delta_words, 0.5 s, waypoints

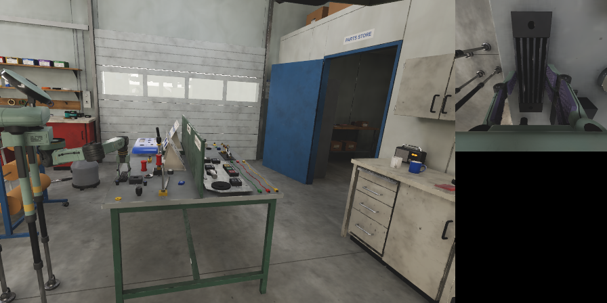R -711 604 1639, 0 100 0, 97 0 24, 53. Base. Camera 629, 1 23 97, 100 -6 0

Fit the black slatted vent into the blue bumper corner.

R right 74 up 148 away 61 tipaway 13 cw 17 tipright 14 close 8 B501501500
